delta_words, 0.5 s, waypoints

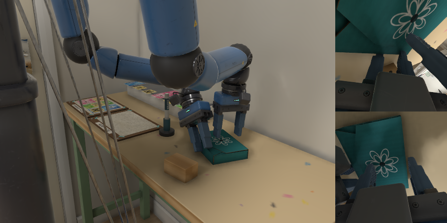R 180 354 793, -5 100 -1, 95 5 31, 60. L 101 377 746, 21 75 -62, 62 -59 -51, 27. Base. Camera 410, 0 34 94, 100 0 0

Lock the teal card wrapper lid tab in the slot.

R right 8 up 29 away 4 L left 5 up 9 near 2 tipaway 1 tipleft 1 close 1 B500500500
